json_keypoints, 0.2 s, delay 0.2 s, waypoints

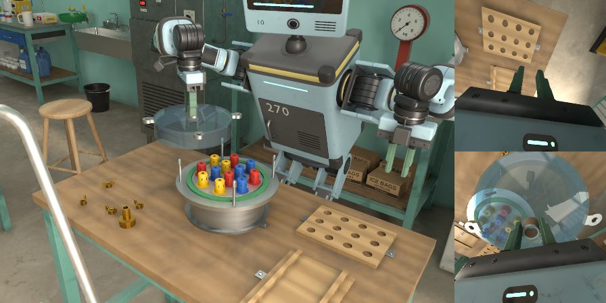R 506 -115 1123, 0 0 -100, -53 -85 0, 34. L 432 461 1092, 1 -1 -100, -5 100 -1, 25. Base. Camera 1315 649 1522, -71 -55 -43, -62 79 1
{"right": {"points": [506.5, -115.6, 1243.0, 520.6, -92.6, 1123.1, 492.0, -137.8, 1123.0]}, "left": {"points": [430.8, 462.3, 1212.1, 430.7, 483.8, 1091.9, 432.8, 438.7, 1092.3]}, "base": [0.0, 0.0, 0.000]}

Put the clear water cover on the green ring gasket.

{"right": {"points": [518.5, -17.2, 1243.0, 529.1, -0.2, 1123.1, 507.2, -33.6, 1123.0]}, "left": {"points": [431.2, 462.6, 1212.2, 431.1, 484.1, 1092.1, 432.8, 439.0, 1092.4]}, "base": [-0.1, -0.2, -0.001]}
